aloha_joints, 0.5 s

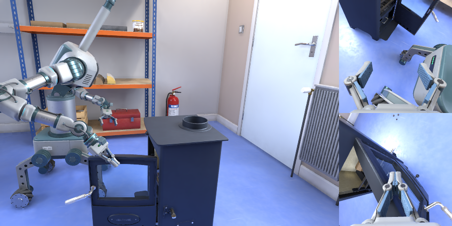R joints -40 49 42 123 38 -28 -112, 375 -546 453, 67 -14 -73, -60 -68 -43, 0. L joints -10 40 -17 135 -121 39 -41, 279 92 409, 27 -77 -57, -86 -46 22, 96. Torso joints 11. Base. Camera 463 -1422 946, 16 95 -28, 99 -16 3
[-0.171, 0.699, -0.289, 2.363, -2.110, 0.689, -0.715, 1.00, -0.692, 0.851, 0.726, 2.153, 0.660, -0.485, -1.948, 0.00, 0.011, 0.000, 0.000, 0.000]

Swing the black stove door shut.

[-0.170, 0.697, -0.290, 2.363, -2.112, 0.690, -0.714, 1.00, -0.468, 0.704, 0.484, 2.341, 0.355, -0.638, -1.874, 0.00, 0.011, 0.000, 0.000, -0.001]
